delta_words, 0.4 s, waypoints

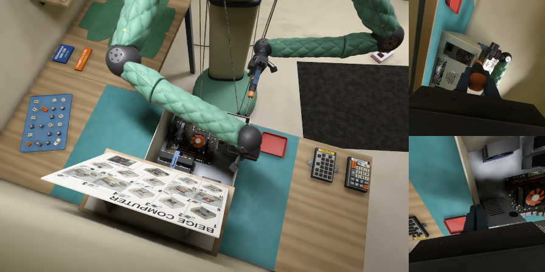R 132 976 286, 0 100 0, -96 0 29, 3. L 207 980 622, -29 0 -96, 22 -97 -6, 29. Base. Camera 1138, -1 93 36, 100 1 0

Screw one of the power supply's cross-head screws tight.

R up 1 tipaway 0 close 3 L up 1 tipleft 2 close 28 B500500499
